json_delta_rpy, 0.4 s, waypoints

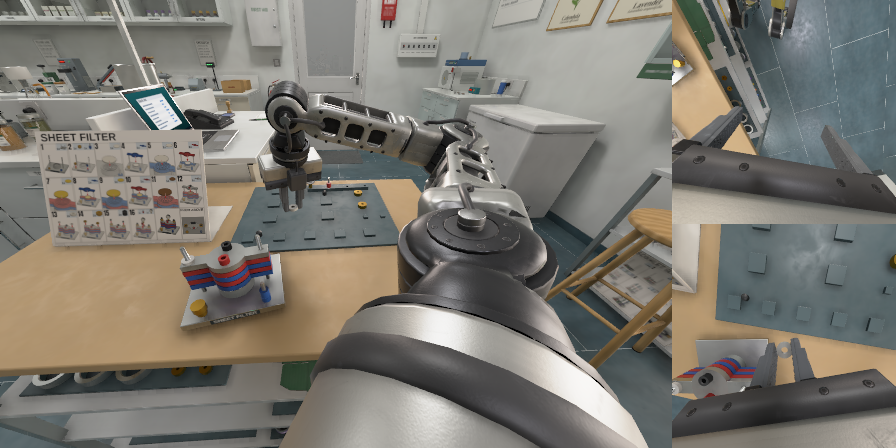R 372 -415 952, 21 -15 -96, -58 -82 0, 20. L 407 224 1171, 0 0 -100, 0 100 0, 110. Base. Head -62 36. Camera 81 -77 1213, 38 -71 -59, -88 -47 0

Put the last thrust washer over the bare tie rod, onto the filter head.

{"right": {"position": {"x": 1.2, "y": 105.0, "z": 19.5}, "rotation": {"roll": 0.1, "pitch": 0.1, "yaw": -0.9}, "grip": 0.00}}
